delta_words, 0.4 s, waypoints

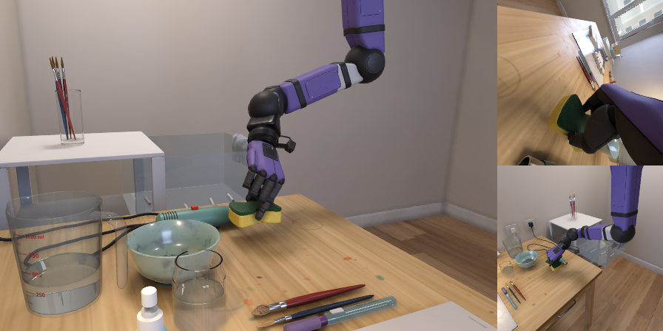R 18 269 740, -37 91 -16, 36 -2 -93, 14, tips 14 23 123, 15 72 123, 7 33 74, -8 29 67, -17 31 59. Camera 327, 0 23 97, 100 -2 0

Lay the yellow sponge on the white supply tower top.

R left 37 up 68 away 30 cw 12 close 13t501508498i501495499m500502508r500502505l500501508
